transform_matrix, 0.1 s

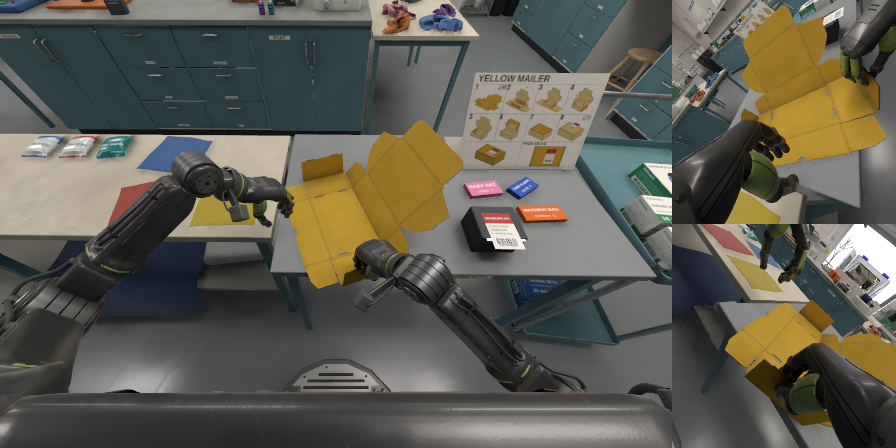R 360 -70 863, 7 6 -100, 88 46 9, 0, tips 17 44 122, 23 56 125, 5 55 124, -12 54 121, -27 54 109. L 473 146 932, 0 0 -100, -63 78 0, 34, tips 15 -23 124, 21 -71 125, 5 -71 125, -13 -72 122, -28 -74 109. Base. Head 0 54. Camera 95 0 1428, 59 0 -81, 0 -100 0
right matrix: -0.464 0.883 0.071 0.360 0.886 0.460 0.060 -0.070 0.020 0.091 -0.996 0.863; gripper: 0.000; thumb: 0.017 0.044 0.122; index: 0.023 0.056 0.125; middle: 0.005 0.055 0.124; ring: -0.012 0.054 0.121; little: -0.027 0.054 0.109
left matrix: -0.776 -0.631 -0.001 0.473 -0.631 0.776 -0.005 0.146 0.004 -0.003 -1.000 0.932; gripper: 0.034; thumb: 0.015 -0.023 0.124; index: 0.021 -0.071 0.125; middle: 0.005 -0.071 0.125; ring: -0.013 -0.072 0.122; little: -0.028 -0.074 0.109
base: 0.000 0.000 0.000
head: -0.001 0.944

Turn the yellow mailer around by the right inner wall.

right matrix: -0.603 0.796 0.059 0.361 0.798 0.599 0.071 -0.095 0.021 0.090 -0.996 0.863; thumb: 0.018 0.066 0.111; index: 0.020 0.040 0.118; middle: 0.005 0.050 0.121; ring: -0.012 0.052 0.120; little: -0.027 0.053 0.109
left matrix: -0.776 -0.631 -0.002 0.473 -0.631 0.776 -0.004 0.146 0.004 -0.002 -1.000 0.932
